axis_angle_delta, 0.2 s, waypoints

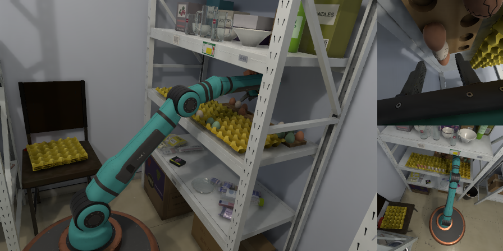R 534 -854 989, 68 19 -71, -27 96 0, 53. Base. Camera -827 -140 1410, 89 -24 -39, -22 -97 10

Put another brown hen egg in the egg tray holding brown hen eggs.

position: 0.0 0.0 -0.3
base: 0.0 0.0 0.0
